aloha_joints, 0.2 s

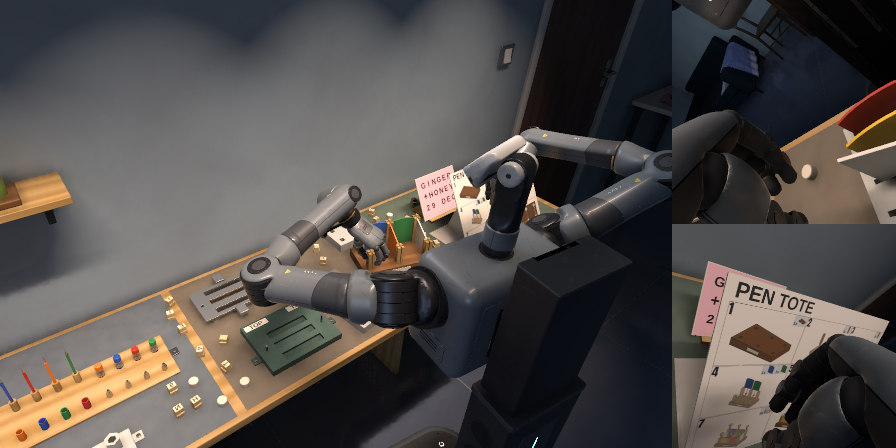R joints 57 133 -56 129 -92 59 -119, 419 -400 242, -1 0 -100, 82 -57 -1, 15, tips 17 31 124, 25 63 125, 6 62 125, -13 41 66. L joints 60 55 -53 113 118 -77 -88, 448 22 138, 14 -27 -95, 85 53 -2, 25, tips 17 -26 124, 25 -68 125, 6 -68 124, -13 -40 67. Torso joints 574. Base. Camera -445 654 1012, 71 -41 -57, -48 -88 2
[1.055, 0.955, -0.924, 1.977, 2.053, -1.350, -1.540, 0.26, 0.017, -0.026, 0.124, 0.025, -0.068, 0.125, 0.006, -0.068, 0.124, -0.013, -0.040, 0.067, 1.002, 2.322, -0.977, 2.243, -1.609, 1.028, -2.086, 0.16, 0.017, 0.031, 0.124, 0.025, 0.063, 0.125, 0.006, 0.062, 0.125, -0.013, 0.041, 0.066, 0.574, 0.000, 0.000, 0.000]

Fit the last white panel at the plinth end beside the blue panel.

[1.026, 0.995, -0.902, 1.998, 2.100, -1.457, -1.689, 0.26, 0.017, -0.026, 0.124, 0.025, -0.068, 0.125, 0.006, -0.067, 0.124, -0.013, -0.040, 0.066, 1.002, 2.322, -0.976, 2.243, -1.610, 1.029, -2.085, 0.16, 0.017, 0.031, 0.124, 0.025, 0.063, 0.125, 0.006, 0.063, 0.125, -0.013, 0.041, 0.066, 0.574, 0.000, 0.000, 0.000]
